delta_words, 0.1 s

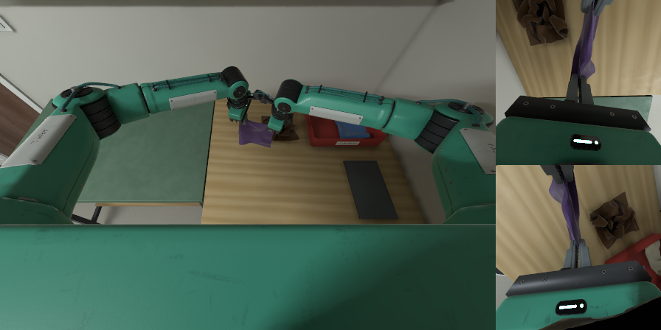R 94 588 505, -12 96 26, 33 -21 92, 4. L -13 589 540, 14 98 17, -32 21 -92, 4. Base. Head 0 60. Camera 814, 0 87 50, 100 0 0

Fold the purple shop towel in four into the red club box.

R right 12 up 6 away 28 tipaway 1 ccw 6 close 1 L right 8 up 5 away 16 tipaway 1 ccw 7 close 2 B500500500 E500500
